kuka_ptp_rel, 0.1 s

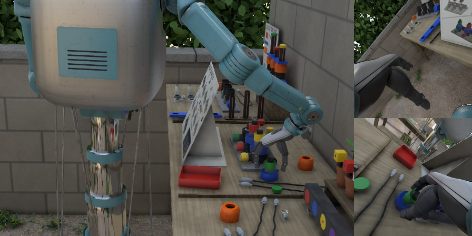R joints -42 37 43 55 86 -91 -150, -35 -559 44, 0 0 -100, 19 98 0, 67, tips 15 5 125, 21 88 126, 4 88 125. L joints 6 4 -65 101 -28 -84 65, 282 -35 94, 0 0 -100, -100 0 0, 96, tips 15 12 123, 21 -106 124, 4 -106 125. Torso joints 520. Base. Camera -1522 -420 670, 95 11 -31, 12 -99 2

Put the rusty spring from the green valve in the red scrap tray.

R: PTP_REL {A1 -2.81, A2 -0.44, A3 2.23, A4 4.57, A5 0.96, A6 -1.26, A7 2.47}
R: GRIP(53.2)
R: SET_thumb({thumb_x 0.0, thumb_y 4.2, thumb_z 0.0})
R: SET_index({index_x 0.0, index_y -4.3, index_z 0.0})
R: SET_middle({middle_x 0.0, middle_y -4.2, middle_z 0.0})
